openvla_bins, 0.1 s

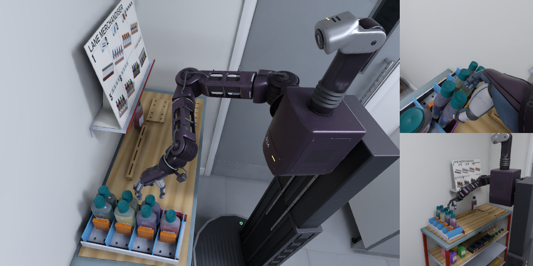R -159 203 803, -10 86 49, -99 -4 -14, 56, tips 12 5 105, 20 73 106, 5 74 105, -8 33 55, -18 33 50. Base. Camera 954, 12 -67 -73

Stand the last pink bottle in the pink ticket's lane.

129 117 130 133 125 125 177 128 128 128 128 128 128 128 128 128 128 128 128 128 128 128 128 128 128
